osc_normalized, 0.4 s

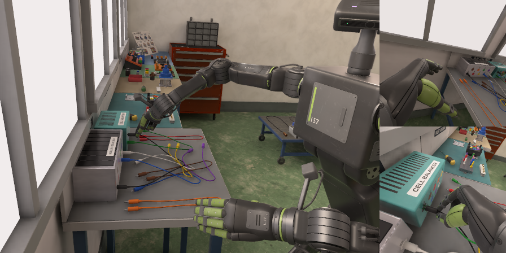R 546 -551 81, 44 -13 -89, -27 -96 0, 0, tips 16 39 124, 21 55 126, 7 44 68, -10 40 60, -21 39 55. L 524 161 192, -2 -85 -53, -96 17 -24, 96, tips 15 12 123, 21 -106 124, 4 -106 125, -13 -107 122, -28 -104 102. Base. Camera 832 655 602, -37 -86 -36, -92 38 6

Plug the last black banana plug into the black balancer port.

[0.008, 0.001, -0.002, 0.000, 0.000, 0.000, 1.00, 0.005, 0.028, -0.018, 0.008, -0.031, -0.026, 0.000, 0.001, -0.024, 0.000, 0.003, -0.008, -0.004, 0.007, -0.017, 0.007, 0.000, -0.003, 0.000, 0.000, 0.000, -1.00, 0.000, 0.000, 0.000, 0.000, 0.000, 0.000, 0.000, 0.000, 0.000, 0.000, 0.000, 0.000, 0.000, 0.000, 0.000, 0.000, 0.000, 0.002]
